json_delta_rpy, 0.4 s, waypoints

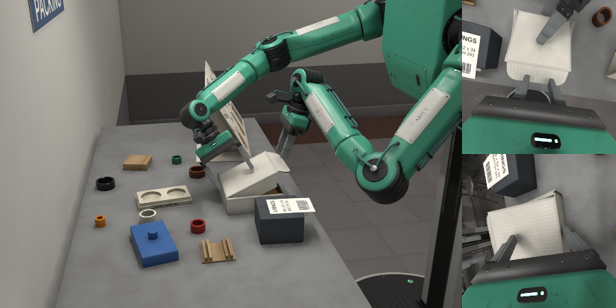R 634 -3 881, -48 37 -80, 86 0 -51, 100. L 491 -9 944, 32 0 -95, -1 -100 0, 40. Base. Camera 841 1317 1494, -14 -92 -38, -99 16 -2

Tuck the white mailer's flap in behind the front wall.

{"right": {"position": {"x": -0.4, "y": 0.2, "z": 0.2}, "rotation": {"roll": 0.0, "pitch": 0.1, "yaw": 0.0}}, "left": {"position": {"x": 1.0, "y": 3.1, "z": -13.9}, "rotation": {"roll": 0.0, "pitch": -0.2, "yaw": 0.2}}}
